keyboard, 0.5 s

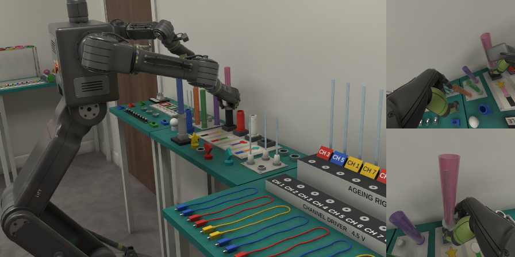R 120 492 1805, -2 82 57, 100 0 3, 20, tips 14 22 124, 15 72 125, 6 43 71, -9 40 63, -21 40 57. L -42 368 1876, 0 100 -1, -71 -1 -70, 20, tips 15 -22 124, 15 -72 125, 6 -43 74, -10 -40 66, -21 -39 59. Base. Camera 1352, -2 31 95, 100 6 0

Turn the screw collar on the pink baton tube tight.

R> q26 x2 thumb 1 4 0 index 0 -4 0 middle 0 0 4 ring -1 0 3 little 0 -1 3
